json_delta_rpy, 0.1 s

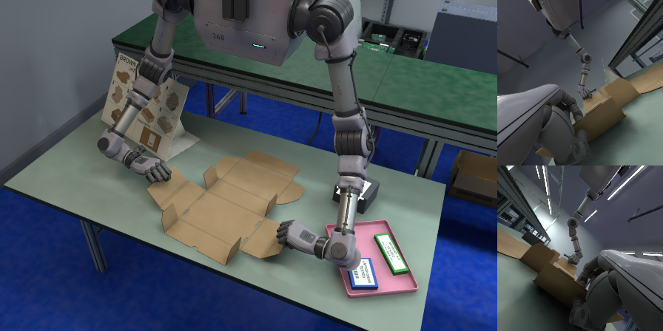R 179 -232 51, 7 70 -71, 7 71 70, 0, tips 16 29 108, 21 44 104, 5 44 70, -11 41 63, -27 38 56. L 223 215 52, -7 -70 -71, 7 71 -70, 0, tips 16 -29 108, 21 -44 104, 5 -44 69, -11 -41 62, -27 -38 56. Base. Camera 1083 508 1112, -69 -33 -65, -44 90 1

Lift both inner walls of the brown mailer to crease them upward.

{"right": {"middle": {"middle_x": 0.0, "middle_y": 0.0, "middle_z": -1.6}, "ring": {"ring_x": -0.1, "ring_y": 0.9, "ring_z": -1.7}}, "left": {"middle": {"middle_x": 0.0, "middle_y": 0.0, "middle_z": -1.0}, "ring": {"ring_x": 0.0, "ring_y": -0.6, "ring_z": -1.0}, "little": {"little_x": 0.0, "little_y": 0.0, "little_z": -1.1}}}
